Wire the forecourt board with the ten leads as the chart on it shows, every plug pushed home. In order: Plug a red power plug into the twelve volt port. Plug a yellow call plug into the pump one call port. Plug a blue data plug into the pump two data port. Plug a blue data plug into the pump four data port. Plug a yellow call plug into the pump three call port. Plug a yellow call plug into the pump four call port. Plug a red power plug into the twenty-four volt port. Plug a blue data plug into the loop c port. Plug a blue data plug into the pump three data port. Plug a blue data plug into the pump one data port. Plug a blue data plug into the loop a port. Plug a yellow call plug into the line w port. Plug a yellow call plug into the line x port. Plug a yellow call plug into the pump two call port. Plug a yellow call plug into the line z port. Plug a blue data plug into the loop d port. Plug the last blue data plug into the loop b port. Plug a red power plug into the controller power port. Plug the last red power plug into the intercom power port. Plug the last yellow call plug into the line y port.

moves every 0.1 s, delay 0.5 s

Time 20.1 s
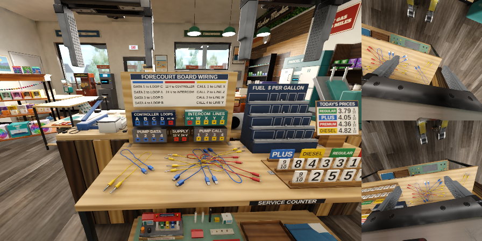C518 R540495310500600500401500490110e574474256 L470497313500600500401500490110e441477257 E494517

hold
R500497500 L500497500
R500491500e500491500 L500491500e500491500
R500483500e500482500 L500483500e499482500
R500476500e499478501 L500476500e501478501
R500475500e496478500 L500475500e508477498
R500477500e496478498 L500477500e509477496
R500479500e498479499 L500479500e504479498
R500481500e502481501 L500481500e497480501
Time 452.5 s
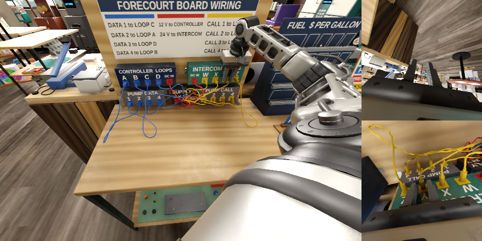C544 R557574398498598521400500492026e587540324 L370562256459576550423500436027e390535158 E460543

R508491449498500501500
R507493452
R506494462498500501500
R504495474
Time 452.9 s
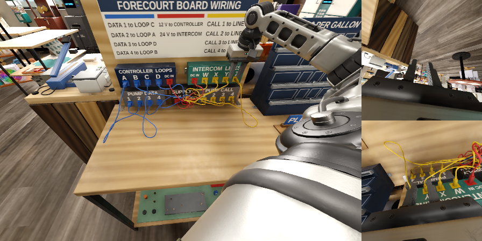C544 R558565384499598521400500492026e597528314 L370562256459576550423500436027e390535158 E460543

R503498486
R501499494
hold
R500500500
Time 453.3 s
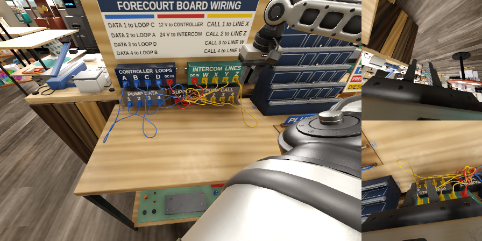C544 R562561363499598519400500492026e606514296 L370562256459576550423500436027e390535158 E460543

hold
hold
hold
hold
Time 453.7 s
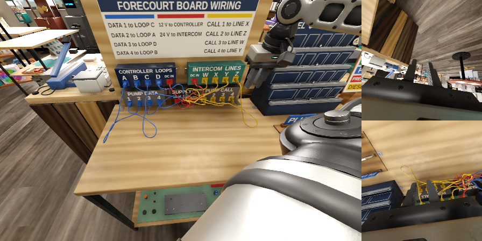C544 R563559355498598518400500492026e608511289 L370562256459576550423500436027e390535158 E460543

hold
hold
hold
hold
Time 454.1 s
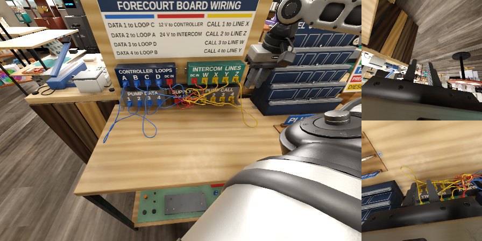C544 R563559355498598517400499492026e608511289 L370562256459576550423500436027e390535158 E460543

hold
hold
hold
hold
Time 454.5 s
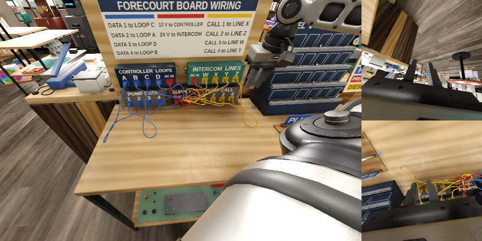C544 R563559355498598517400499492026e608511289 L370562256459576550423500436027e390535158 E460543

done
